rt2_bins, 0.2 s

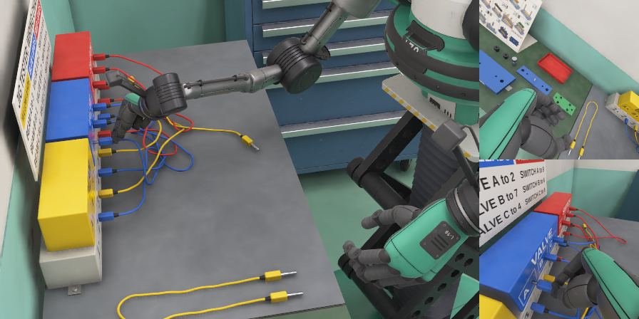R 580 -339 118, 53 -16 -83, -30 -96 0, 0, tips 13 40 124, 17 50 125, 6 44 69, -10 41 61, -22 40 55. L 418 305 319, 15 -81 -56, -82 -42 40, 25, tips 15 -26 124, 21 -67 126, 4 -67 125, -12 -68 122, -27 -69 109. Base. Camera 805 795 939, -32 -71 -62, -90 43 -3

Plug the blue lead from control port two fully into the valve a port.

0 131 127 129 128 128 128 255 128 127 128 129 129 128 128 128 126 128 128 128 128 128 128 128 128 128 128 128 128 187 128 128 128 128 128 128 128 128 128 128 128 128 128 128 128 128 128 128
